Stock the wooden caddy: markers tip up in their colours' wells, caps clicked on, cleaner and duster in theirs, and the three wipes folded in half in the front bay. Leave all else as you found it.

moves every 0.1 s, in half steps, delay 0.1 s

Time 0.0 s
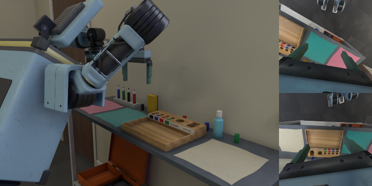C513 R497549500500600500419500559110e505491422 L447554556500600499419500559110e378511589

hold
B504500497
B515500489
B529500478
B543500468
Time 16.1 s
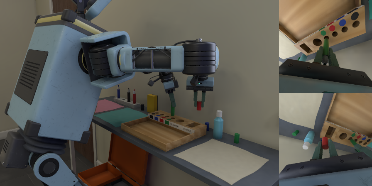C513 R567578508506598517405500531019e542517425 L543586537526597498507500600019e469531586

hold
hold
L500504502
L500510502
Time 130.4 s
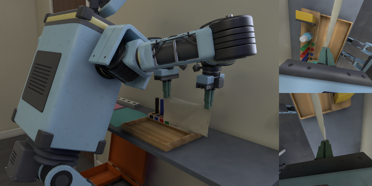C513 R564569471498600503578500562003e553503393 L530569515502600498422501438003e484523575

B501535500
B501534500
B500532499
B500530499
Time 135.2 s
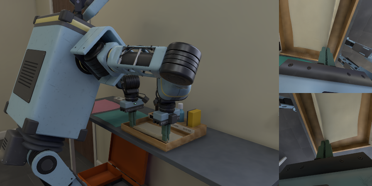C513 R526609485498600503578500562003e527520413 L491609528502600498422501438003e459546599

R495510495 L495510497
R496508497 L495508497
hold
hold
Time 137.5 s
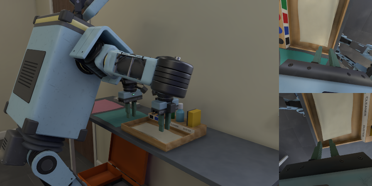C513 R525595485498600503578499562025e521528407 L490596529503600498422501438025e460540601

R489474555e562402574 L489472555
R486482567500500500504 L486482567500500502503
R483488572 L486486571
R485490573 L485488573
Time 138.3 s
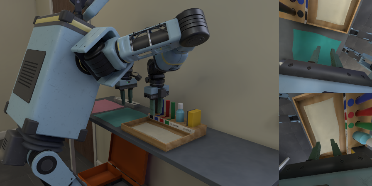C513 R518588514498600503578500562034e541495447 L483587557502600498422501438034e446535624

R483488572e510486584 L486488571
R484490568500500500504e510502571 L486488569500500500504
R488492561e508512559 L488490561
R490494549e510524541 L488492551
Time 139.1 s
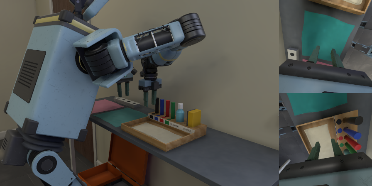C513 R513585537498600503578500562038e545496473 L478584580502600498422501438038e427531640

hold
hold
hold
hold
B500502500
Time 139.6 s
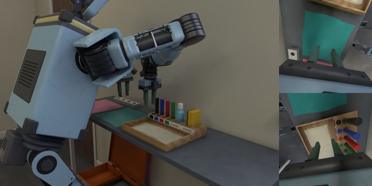C513 R513585537498600503578500562038e545496473 L478583580502600498422501438038e427531640

B500507500
B500514500
B500521500
B500527501
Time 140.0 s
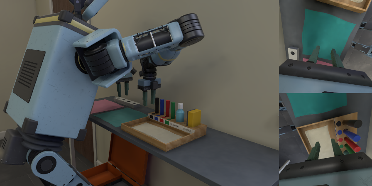C513 R511585539498600503578500562038e543496475 L477583582502600499422501438038e425531642

B500531501
B500532500
B500532500
B500530500
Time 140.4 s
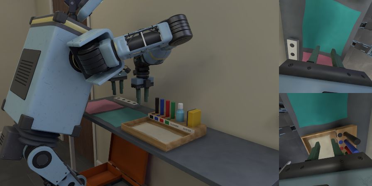C513 R502585549498600503578500562038e535496485 L468583592502600498422501437038e417531652

B500526501
B500521501
B500515500
B500508500
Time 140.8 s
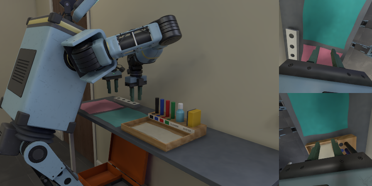C513 R495584559498600502578500563038e527496495 L460583602502600498422501437038e409531661

hold
hold
hold
hold
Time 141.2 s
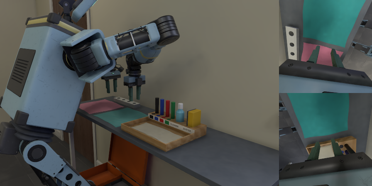C513 R494585560498600503578500563038e526496497 L459583603502600498422501437038e408531663

hold
hold
hold
R500508500 L500508500
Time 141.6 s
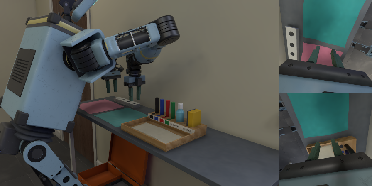C513 R494585560498600503578500563038e526496497 L459583603502600498422501437038e408531663

R500520500 L500520502
R498532500 L500534502
R498540500 L499542504
R498546498 L497546504
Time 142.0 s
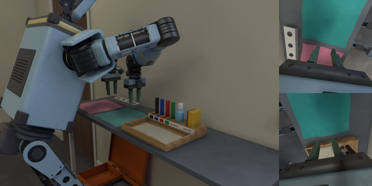C513 R493589560498600503578500563038e527498498 L459588603502600498422501437038e407533663

R500548498 L499550504
R500550498 L500552502
R498550500e508534512 L500550502
R498548500 L500550502
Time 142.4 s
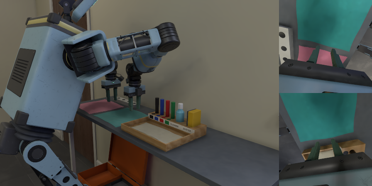C513 R493599560498600503578500563038e528503502 L459598604502600498422501437038e406539662

R500548500 L500550502e495520495
R502546500 L500546502
R500544500 L500544500
R500536500 L500538500
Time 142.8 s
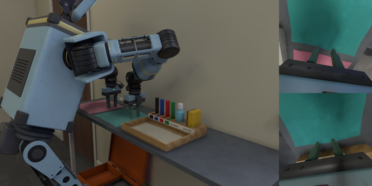C513 R493610560498600503578500563038e528510505 L459609605502600498422501437038e405544661

R500522500 L500522500
R500510500 L500510500
hold
hold
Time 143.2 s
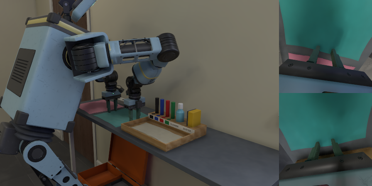C513 R493614560498600503578500563038e529513507 L459614604502600498422501437038e405547661

R500508500500500500490 L500508500500500500490
R500508500500500500490 L500508500500500500490
R500508500502500500490 L500508500500500500490
R502508500502500498490 L503508505500500498490
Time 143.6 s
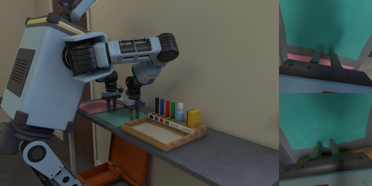C513 R493614559498600502578500563028e529513507 L458614604501600498422500438028e405547660

R504508501500500500490 L503508505500500498490
R505508503500500500490 L503508505502498498490
R505508503500500498491 L503508505502498498491
R502508500500500498495 L503508505500500500495
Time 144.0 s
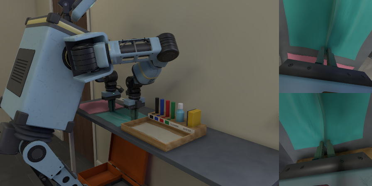C513 R493614559498600502578500563010e529513507 L458614604502600498422500437010e405547660

R504508501502500500495 L503508505500500500495
hold
hold
hold
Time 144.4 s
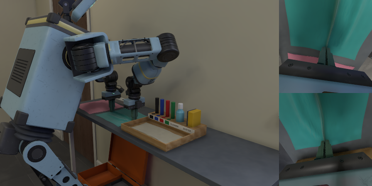C513 R493614559498600503578500563003e529513507 L459614604502600498422500437003e405547660

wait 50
R504504501 L502502502
R504496501 L502496502
R502488500e502494490 L502486502
R500478500e500492490 L500476500
R498470500 L500470500
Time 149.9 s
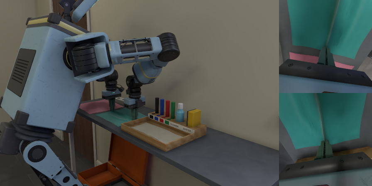C513 R493613560498600503578500563003e529512506 L459612604502600498422500437003e405546661

R500464500 L500464500
R500460500 L500460500
R500454500 L500454500
R498448500 L500450498
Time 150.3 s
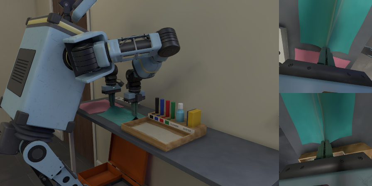C513 R493604560498600503578499563003e528507503 L459604604502600498422501437003e405542662

R498446500 L498446498
R498446500 L498444498
R500446500e494478480 L500444498
R500444500e499488475 L500444498e504480499
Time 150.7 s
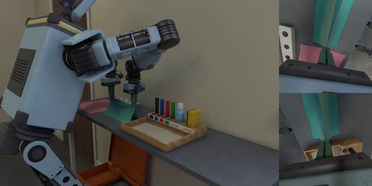C513 R493592560498600503578499563003e527500500 L459592604502600498422501437003e406537663

R498446500e499496475 L500444498e505466503
R498448500e498490481 L500448500e507460506
R500444500e493480482 L502444500
R500446498 L501446496
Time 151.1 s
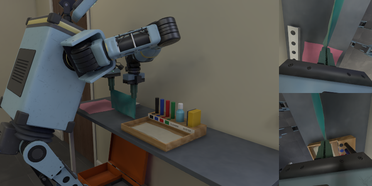C513 R493580560498600503578499563003e527497494 L459579604502600498422500437003e407529663

R503450496 L504450493
R511464486 L509464486
R519476475 L519474475
R528490465 L528488465
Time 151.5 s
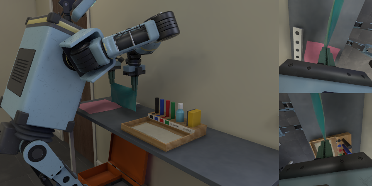C513 R494570558499600503578499563003e525492489 L460569602502600498422500437003e410523662

R531496459 L533498460
R533500456 L535502456
R534502454498500500500 L535502456
R533500456 L534500454
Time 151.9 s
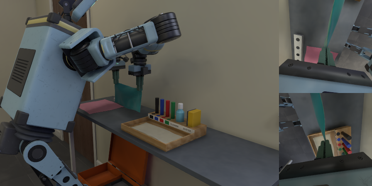C513 R501569548498600503578499563003e524494477 L468568593502600498422500437003e419522656

R533500456 L533500456
R535500456 L535502456
R536500454 L536502454
R533500456 L534500454
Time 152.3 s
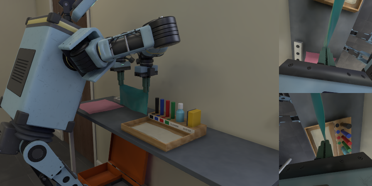C513 R509569539499600503578500563003e521498464 L476569583502600499422500437003e429522647

R533500456 L533500456
R533500460 L533500460
R530500461 L530500461
R525500466 L527500467
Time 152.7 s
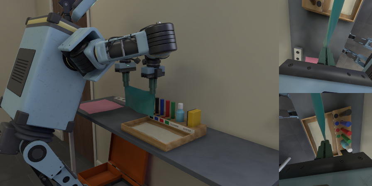C513 R517569530499600503578499563003e518504452 L483569573501600499422500437003e436521637

R522500470 L522500470
R519500475 L519500475
R514500480 L516500481
R511500486 L511500484
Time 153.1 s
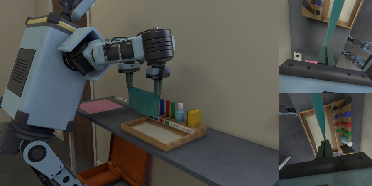C513 R522569523499600503578499563003e514508446 L488569567502600499422500437003e441521630

R508500489 L508500489
R505500495
hold
R500500500 L500502500
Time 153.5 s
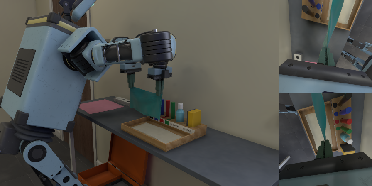C513 R523569521499600502578499563003e513510444 L490569565502600499422500437003e442521627

hold
L500500500
hold
hold
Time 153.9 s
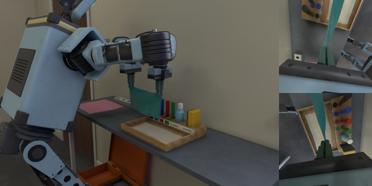C513 R523569521499600502578499563003e513510444 L490569565502600498422501437003e442521627

B500498500
B500493500
B500486500
R503502496502500502500 B500479500
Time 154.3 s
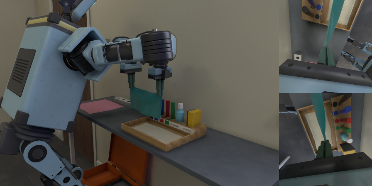C513 R524569520499600502578499563003e514510443 L490569564502600498422501437003e443521626

R503502496 B500473499
B500470499
B500468500
B500468500
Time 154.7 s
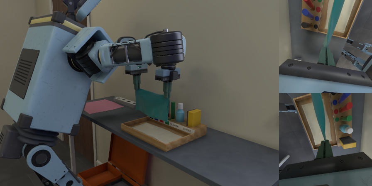C513 R532569510498600503578500563003e520510434 L498569554502600498422501437003e450521618

B500469500
B500473499
B500478499
B500484500
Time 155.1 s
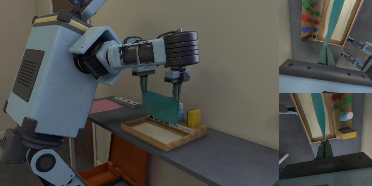C513 R540569500498600503578500563003e529510423 L507569544502600499422500437003e458521607

B500491500
hold
hold
hold
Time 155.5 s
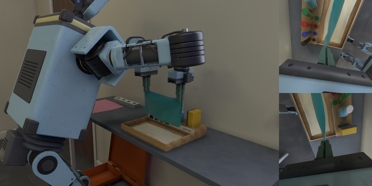C513 R542569497498600503578500562003e532510419 L509569541502600499422500437003e462521604

hold
hold
hold
hold
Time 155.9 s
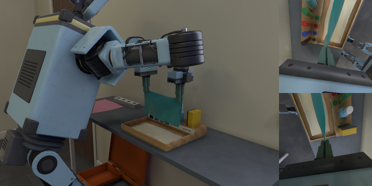C513 R542569497498600503578500562003e532510419 L509569541502600499422501437003e461521604

R502502502 L502502502
R505506503 L504506503
R507508504 L505510505
R509510506 L507512506
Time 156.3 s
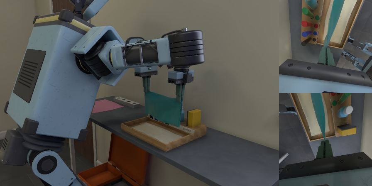C513 R543570498498600503578500562003e532510420 L509570542502600498422501437003e461521604

R511514508 L509516508
R514516509 L511518508
R516520511 L512522511
R518522512 L512524511
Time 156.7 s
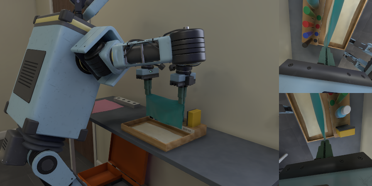C513 R546573500498600503578500563003e533509422 L511573544502600498422500437003e461523604

R516526511 L511528508
R511528508 L505530505
R502528500 L496530497
R495528495 L489526492
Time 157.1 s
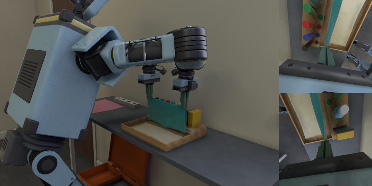C513 R548579502498600503578500563003e536508426 L513580545502600498422500437003e461526604

R486524489 L482522486
R479522483 L479520483
R477520481 L477518481
R477518481 L475518481
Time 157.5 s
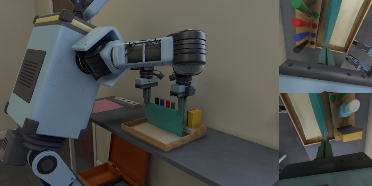C513 R545584499498600503578500563003e535510424 L509584542502600498422501437003e461529604

R475518481 L475518483
R475518481 L477518483
R477520481 L477518481
R477520483 L477520481
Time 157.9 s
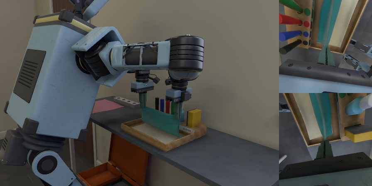C513 R540588495498600503578500563003e532514419 L504588538502600498422501437003e461531604

R477522483 L479522483
R479522483 L480522486
R479524483 L480522486
R481526484 L479524483
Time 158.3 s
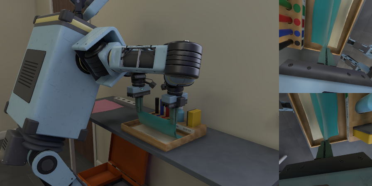C513 R535593491498600503578500563003e529518415 L499593534502600499422501437003e461534603

R481526484 L481526484
R483526484 L482526486
R482526486 L482528488
R482528488 L482526486
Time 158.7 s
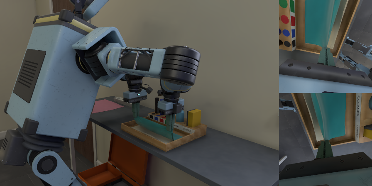C513 R531599487498600503578500563003e527521412 L495599531502600499422501437003e461537601

R484528487 L484526489
R488526487 L486526489
R488524489 L489524492
R489522492 L489520494
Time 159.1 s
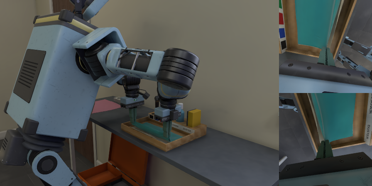C513 R528605484498600503578500563003e525523411 L492605528502600498422501437003e461541600

R491518494 L491518494
R493514494 L493514494
R495510497 L495510497
R496508497 L496508497
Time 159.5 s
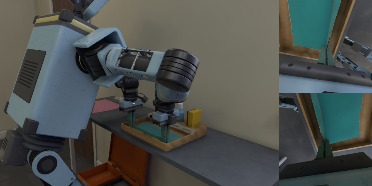C513 R526608483498600503578500563003e525524410 L490608527502600498422501437003e460543599

hold
hold
hold
R500500500500500500518 L500500500500500500518
hold
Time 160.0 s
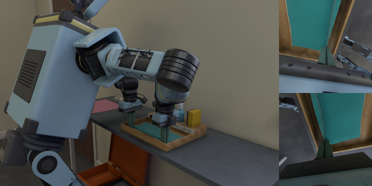C513 R525609483498600503578500563003e525524410 L490609527502600498422501437003e460544599

hold
hold
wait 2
R500490500 L500490500
R500478500 L500478500
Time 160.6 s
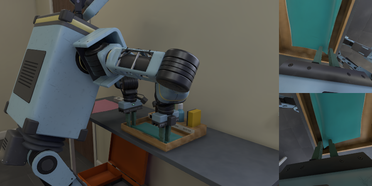C513 R525609483498600503578500563021e525524410 L490609527502600499422501437021e460544599

R500466500 L500466500
R498454500 L500454500
R497444504 L499444504
R498442510500500500503 L498442510500500500503
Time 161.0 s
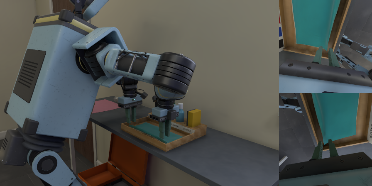C513 R525602483498600503578500563021e521526407 L490602527502600498422501437021e461540599

R497450524 L495450524
R496462540 L492460537500500500505
R490476557e561440563 L489474553
R483486566498500500504e569440581 L487484565
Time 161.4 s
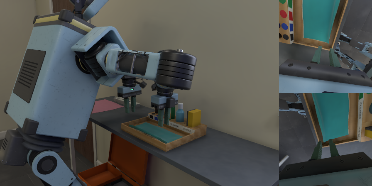C513 R524591488498600503578499563024e525522410 L489591531502600498422501437026e460534605

R482490570e565446591 L486488571
R483490572500500500503 L485490573500500500505
R483492574 L485490573
R483496574 L485494573
